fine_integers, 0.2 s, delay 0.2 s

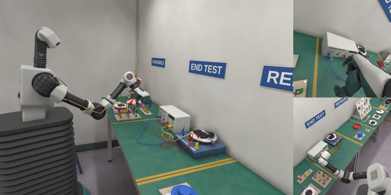R 612 -276 930, 0 0 -100, 61 -79 0, 45, tips 14 6 122, 15 88 122, 6 43 74, -10 40 66, -22 39 60. Base. Camera -52 -1199 1281, 58 78 -25, 81 -59 3
61183,-27568,92950,29712,10179,22,4500,1365,568,12164,1509,8799,12245,645,4337,7426,-1000,4019,6564,-2161,3919,5952,0,0,0

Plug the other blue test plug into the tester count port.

done
